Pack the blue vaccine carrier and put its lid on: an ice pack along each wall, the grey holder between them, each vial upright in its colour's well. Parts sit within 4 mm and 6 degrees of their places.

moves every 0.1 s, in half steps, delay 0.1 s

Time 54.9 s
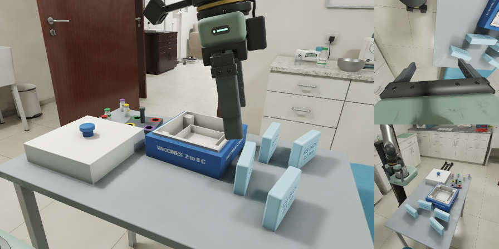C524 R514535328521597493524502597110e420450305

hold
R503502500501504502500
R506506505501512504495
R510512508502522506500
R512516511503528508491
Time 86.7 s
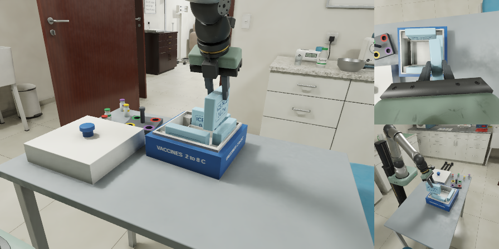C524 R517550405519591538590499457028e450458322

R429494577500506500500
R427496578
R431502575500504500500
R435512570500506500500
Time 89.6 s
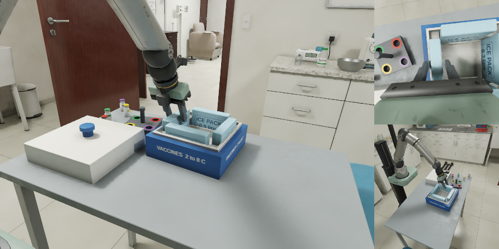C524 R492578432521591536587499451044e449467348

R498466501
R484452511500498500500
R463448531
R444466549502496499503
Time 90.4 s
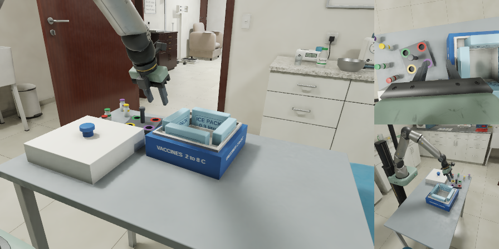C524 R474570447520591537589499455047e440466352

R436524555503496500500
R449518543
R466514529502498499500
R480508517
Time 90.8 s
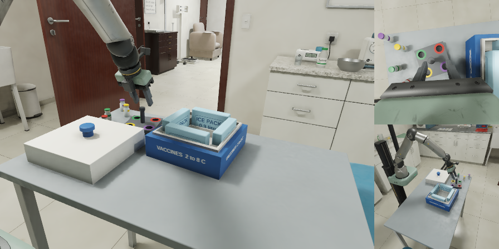C524 R461575458519590539590500456047e434471361

R490502510
R495502503
hold
hold
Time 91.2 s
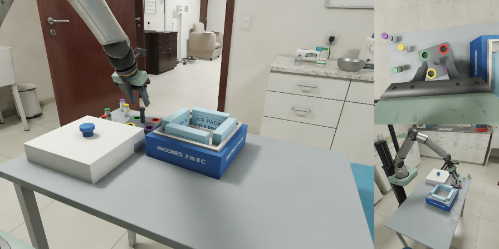C524 R459576460520590539590499457047e432473364

hold
R502516503
R505530507501498502500
R504532509
R506524508
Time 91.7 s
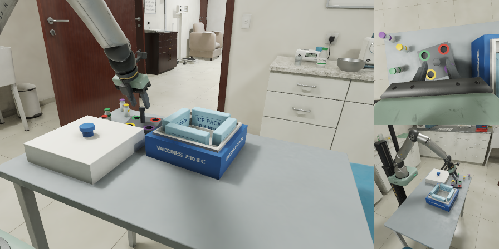C524 R459579461519590540591500457047e433474365

R503518508
R502510503
hold
R498502501
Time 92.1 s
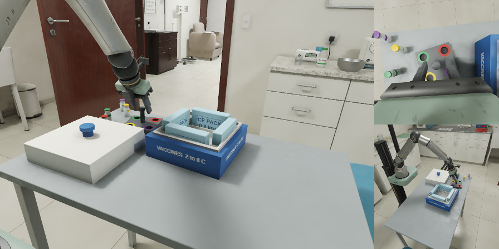C524 R460583462518590540591500458047e434477368

R500500503500500500460
R500500500500500500460
R502500499500500500463
hold
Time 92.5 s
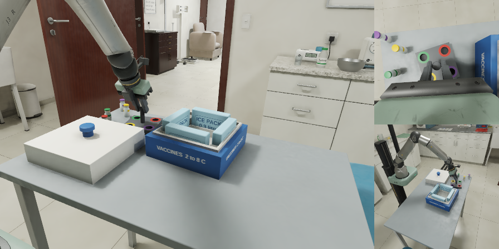C524 R460583462518590540591500458021e434477368

R500502500
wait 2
R500478500
R500450500
R503420498
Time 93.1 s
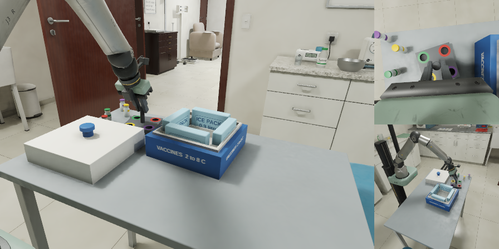C524 R460582462518590540591500458021e434476367

R508406494498502501500
R522402482500504500500e510466451
R541410469500506500500
R560432453500510500500
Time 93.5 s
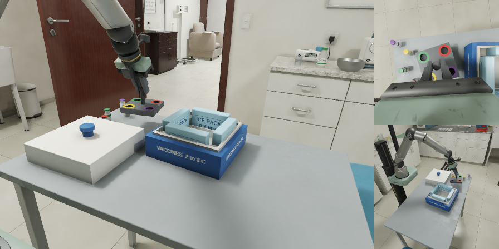C524 R462563460519590539590500456021e435469358

R573456444500514500500
R582478435500514500500
R585490433500514500500
R587498432500516500500
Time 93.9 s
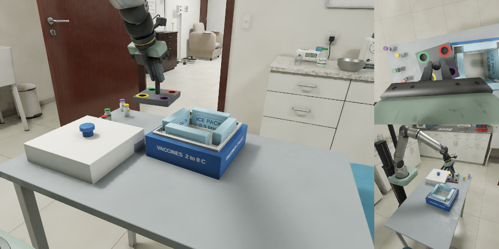C524 R478552448522590537586500448021e438463347

R587498432500516500500
R587498432500514500500
R583500434500514500500
R570504443500512500500
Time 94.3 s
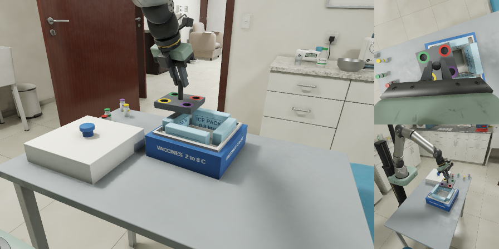C524 R497551433526590535579500439021e442461340

R554508455499510498500
R533514474499506498500
R513516491
R503512498
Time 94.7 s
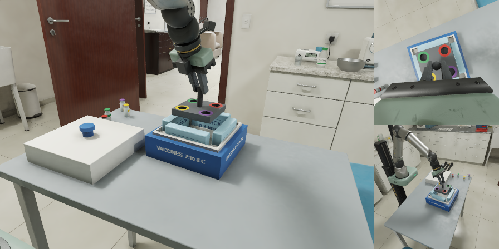C524 R510553423529590533574500433021e445461338

R500506500
hold
hold
hold
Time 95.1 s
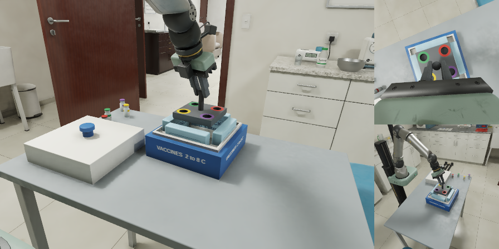C524 R510555423529590532574500433021e445461338

R499520498
R499540498501500502500
R500548500
R500548500
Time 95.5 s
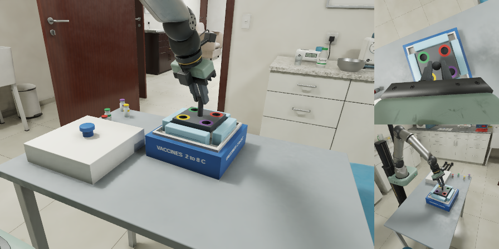C524 R510561422529590533574501433021e447462340

R498552501
R498552501
R499550498
R500544497
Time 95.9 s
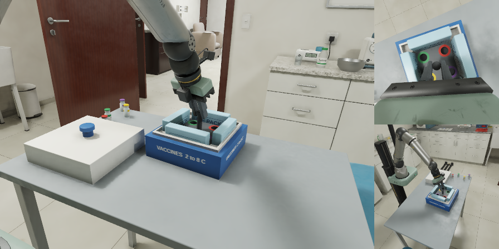C524 R510572423529590533574501433021e450466344

R500532500
R500518500
R499508498
R500502500
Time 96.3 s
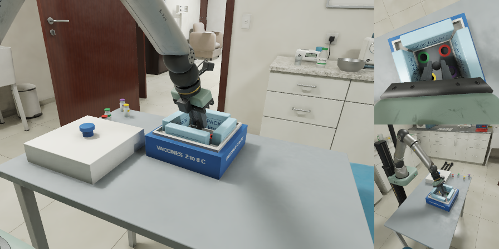C524 R510579422529590533574501433021e452468347

hold
hold
R500502500500500500521
hold
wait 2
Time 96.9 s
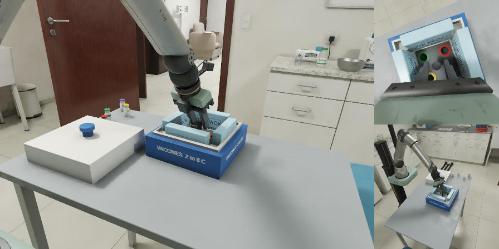C524 R510579422529590533574501433042e452468347

R498488501
R497466502
R482448510500496500500
R460442523500490500500
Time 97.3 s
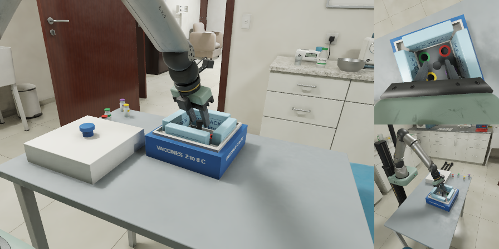C524 R509575423529590533574501433042e450467346

R436458535500486500500
R419486545500482500500
R411508550500480500500
R409514552500478500500
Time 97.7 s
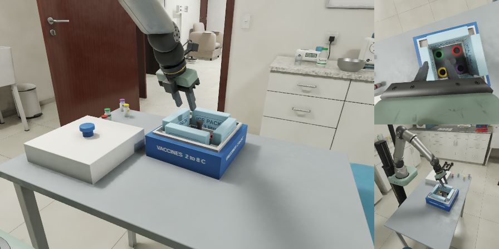C524 R496567430525590536581501441042e444464344

R408514550500478500500
R408516550500480500500
R406518551500478500500
R406516551500478500500
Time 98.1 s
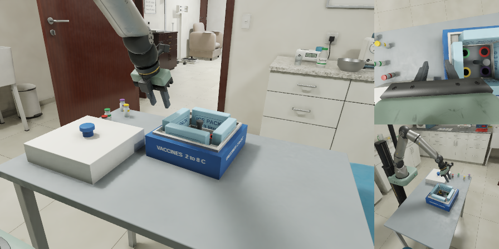C524 R476570441519590539589500455042e439465349

R408514550500480500500
R408516550500480500500
R409516552500478500500
R408516550500478500500
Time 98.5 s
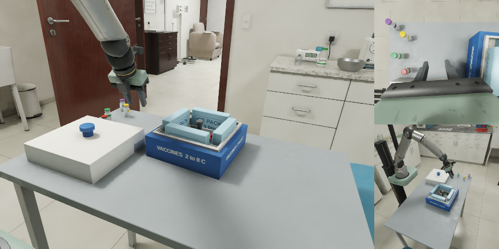C524 R455574453513590542596500470042e434468356

R408516550501478502500
R408516547501480502500e488524535
R419516542500482500500
R434516534500484500500
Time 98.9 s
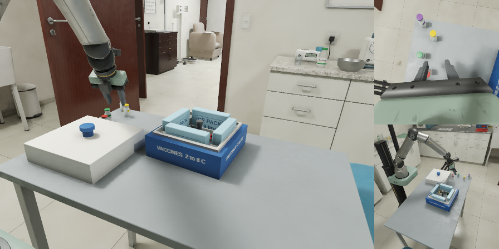C524 R435577464505590543599500487042e430473364

R456518524500490500500
R479518512
R495514503502498499500
R500510500
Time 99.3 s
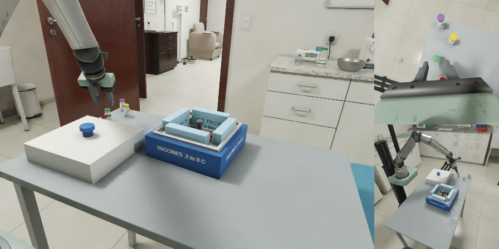C524 R424581469502590543600500494042e427477370

hold
hold
hold
R501522504
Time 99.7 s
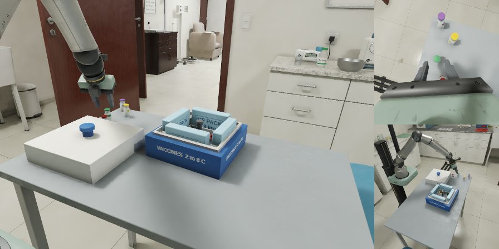C524 R424583470502590544600500495042e427478370

R502544510500500503500
R501550516
R500540514
R498528511
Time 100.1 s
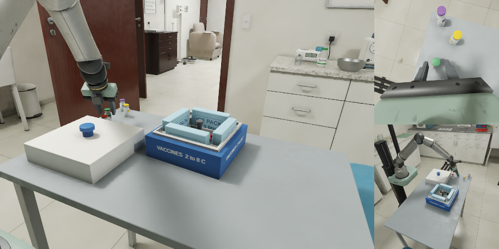C524 R424591472501590544600501495042e428482374

R502514506
R501506502
hold
hold
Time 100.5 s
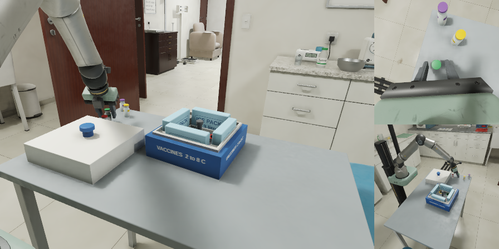C524 R424594473501590544600501495042e428485377

R502500499500500500460
R502500499500500500460
R500500500500500500460
hold
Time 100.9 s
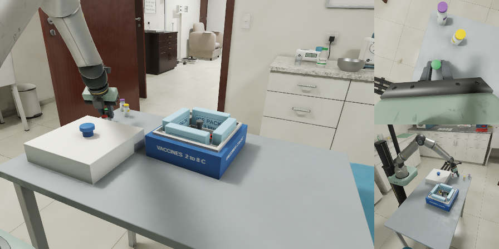C524 R424594473501590544600501495023e428485377

hold
hold
R503478498
R513456494500498500500
R536448482500496500500
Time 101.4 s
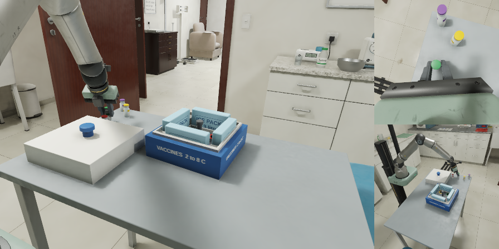C524 R425591473501590544600501495023e428484376

R561452472500492500500
R578456465500490500500
R585460460500490500500
R586464459500490500500
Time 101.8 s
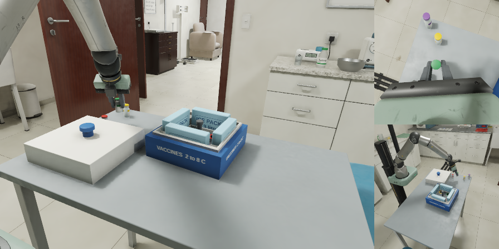C524 R439580466499590544600500501023e438477367

R586464459500490500500
R586464459498490501500
R586464459498490501500
R586464459500490500500
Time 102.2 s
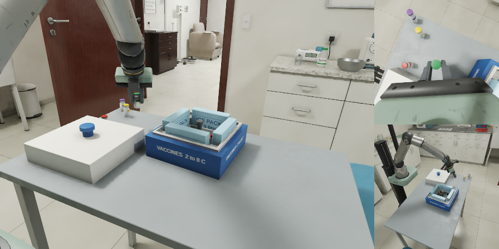C524 R459572457496590543600500509023e452473355

R586464459500490500500
R589464460500490500500
R587466461500490500500
R586468459500490500500
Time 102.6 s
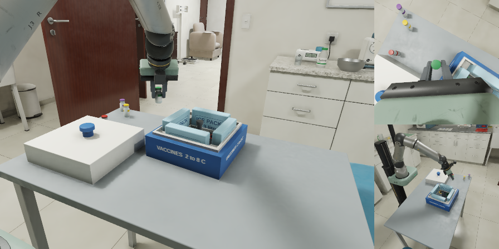C524 R478564447492590543599500517023e463472344

R588472458498490501500
R588490458500490500500
R583516461500490500500e553530470
R563552471500492500500
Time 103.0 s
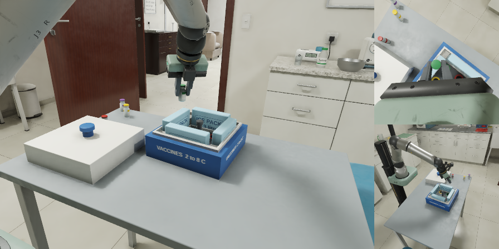C524 R497560438489590542597500525023e472474335

R542578480500496500500
R520580491
R508566497
R500544500
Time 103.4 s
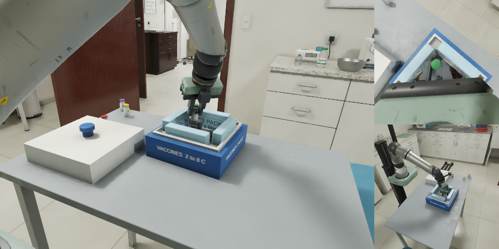C524 R506576434487590542596501528023e482483334

R498526501
R500514500
R500506500
hold
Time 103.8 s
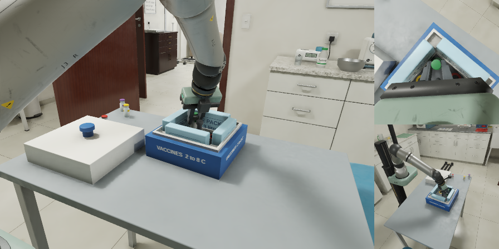C524 R506581434488590542596500528023e484486336

hold
R499512498
R500522497
R502526499
R500524500
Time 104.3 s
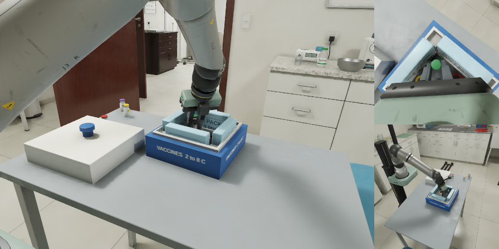C524 R505584434488590542596500528023e485487336

R500520500
R500512500
R500506500
hold
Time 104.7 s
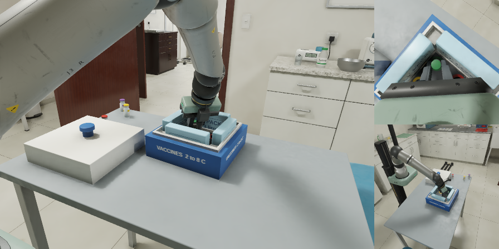C524 R506588434488590542596500528023e486489337

hold
R500502500498500501510
R500502500498500501508
hold
hold
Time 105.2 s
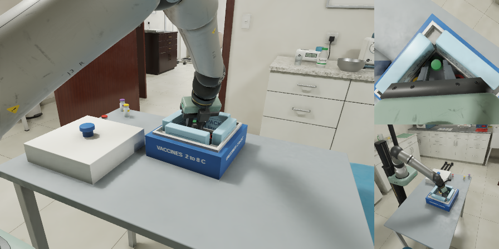C524 R506588434487590541596501528031e486489337

R500488500
R500466500
R498440501
R497420502
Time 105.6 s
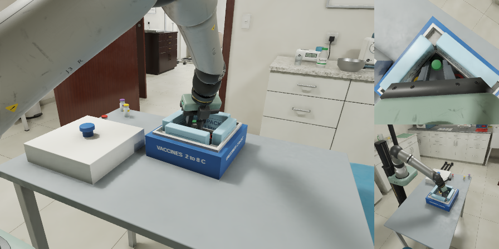C524 R506585434487590542596501528031e485487336

R482418513
R457432533
R434462549500500500503
R424496556500502500500
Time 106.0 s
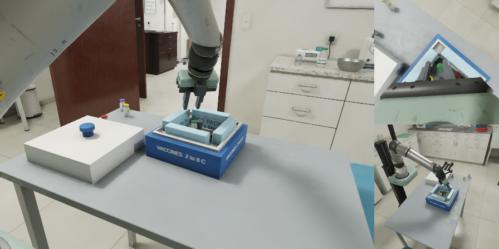C524 R501568438487590541596501528031e478480336

R422518560
R420524561500502500500
R420524561502502499503
R419524559502502499500
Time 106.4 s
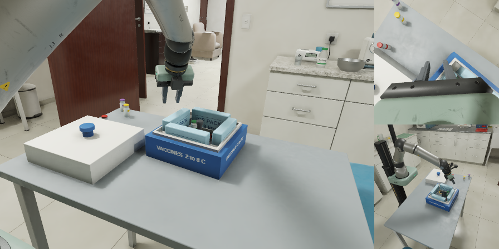C524 R484570451488590542596501526034e471480346

R419524559500502500500
R419524559500502500500
R419524559502502499503
R420522561502502499500
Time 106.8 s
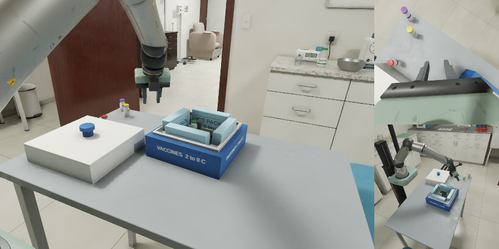C524 R465575464489590542597501525037e463483359

R422522560500502500500
R424522556500502500500
R437518546
R455514534
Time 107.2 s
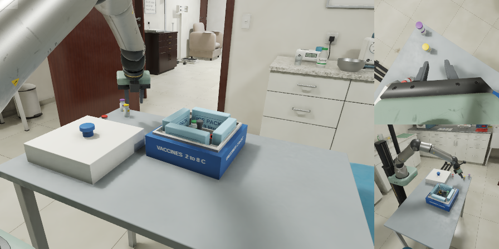C524 R448580477489590542597500523040e453488371

R471508521502502499503
R480504514
R490502507
hold
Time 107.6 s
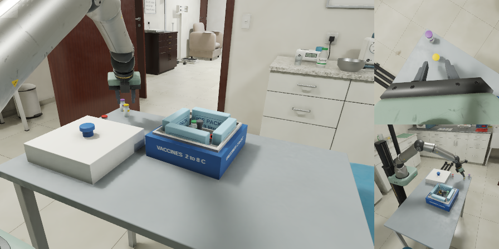C524 R440582483490590543597500522043e447491376

R500500500
hold
hold
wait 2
R499520508
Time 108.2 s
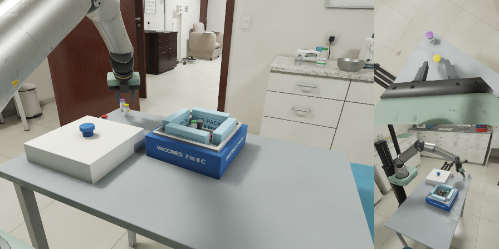C524 R440583483490590543597500522043e447492376

R498542514
R497548517
R496540515
R497528510
